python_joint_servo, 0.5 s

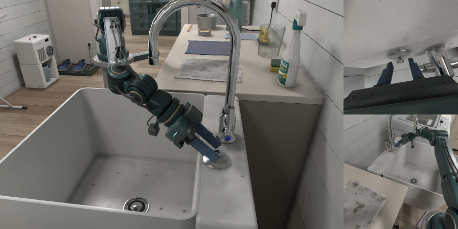R joints 23 74 42 -49 25 -25, 732 -98 893, 59 50 -64, -65 76 0, 42. Camera 1085 -481 1278, -70 52 -49, 60 80 -1
arm.servo_j([0.402, 1.293, 0.725, -0.864, 0.441, -0.440])
arm.gripper.move(0.042)

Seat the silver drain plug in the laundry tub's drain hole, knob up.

arm.servo_j([0.391, 1.311, 0.695, -0.852, 0.450, -0.432])
arm.gripper.move(0.002)
